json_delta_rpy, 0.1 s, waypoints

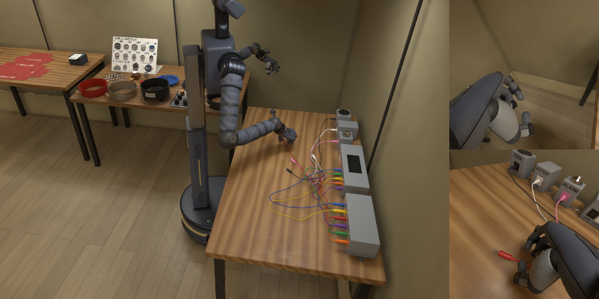R 381 -211 878, -1 35 -94, 100 2 0, 12, tips 17 28 106, 18 66 108, 6 44 74, -10 40 66, -22 39 60. L 441 351 1024, 14 -31 -94, -91 -42 0, 12, tips 17 -27 107, 17 -66 108, 6 -44 74, -10 -40 66, -21 -39 60. Base. Camera -182 -1757 2032, 11 79 -60, 99 -14 -1

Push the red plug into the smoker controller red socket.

{"right": {"position": {"x": -0.4, "y": 10.8, "z": -4.1}, "rotation": {"roll": 0.2, "pitch": 0.5, "yaw": -0.1}, "grip": 0.13, "thumb": {"thumb_x": 0.0, "thumb_y": -0.1, "thumb_z": 0.0}, "index": {"index_x": 0.0, "index_y": 0.1, "index_z": 0.0}, "middle": {"middle_x": 0.0, "middle_y": 0.0, "middle_z": 0.1}, "ring": {"ring_x": 0.0, "ring_y": 0.0, "ring_z": 0.1}, "little": {"little_x": 0.2, "little_y": 0.0, "little_z": 0.1}}, "left": {"position": {"x": 0.7, "y": -0.6, "z": -0.2}, "rotation": {"roll": 0.2, "pitch": 0.3, "yaw": 0.2}, "index": {"index_x": -0.7, "index_y": -0.5, "index_z": -0.3}, "middle": {"middle_x": 0.4, "middle_y": -0.3, "middle_z": 0.2}, "ring": {"ring_x": 0.0, "ring_y": -0.1, "ring_z": 0.0}, "little": {"little_x": 0.2, "little_y": 0.1, "little_z": 0.0}}}
